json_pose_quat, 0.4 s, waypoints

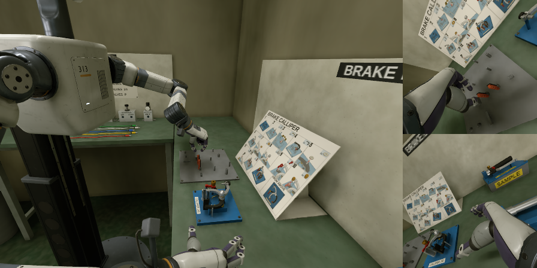R 538 -264 84, 18 91 -36, 98 -20 0, 96, tips 15 -12 123, 21 106 124, 4 106 125, -13 107 122, -28 104 102. L 459 185 86, -6 26 -96, -98 -21 0, 8, tips 15 -30 124, 15 -63 125, 6 -43 74, -10 -40 66, -22 -39 60. Base. Camera 520 -575 474, -6 93 -37, 100 8 2
{"right": {"position": [0.538, -0.264, 0.084], "rotation": [0.357, -0.638, -0.524, -0.437], "gripper": 0.096, "thumb": [0.015, -0.012, 0.123], "index": [0.021, 0.106, 0.124], "middle": [0.004, 0.106, 0.125], "ring": [-0.013, 0.107, 0.122], "little": [-0.028, 0.104, 0.102]}, "left": {"position": [0.459, 0.185, 0.086], "rotation": [0.085, -0.769, 0.624, 0.106], "gripper": 0.008, "thumb": [0.015, -0.030, 0.124], "index": [0.015, -0.063, 0.125], "middle": [0.006, -0.043, 0.074], "ring": [-0.010, -0.040, 0.066], "little": [-0.022, -0.039, 0.060]}, "base": [0.000, 0.000, 0.000]}

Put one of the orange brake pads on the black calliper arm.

{"left": {"position": [0.457, 0.188, 0.056], "rotation": [0.083, -0.768, 0.627, 0.100], "gripper": 0.009, "thumb": [0.016, -0.030, 0.124], "middle": [0.006, -0.044, 0.075], "ring": [-0.010, -0.040, 0.067], "little": [-0.021, -0.039, 0.060]}}
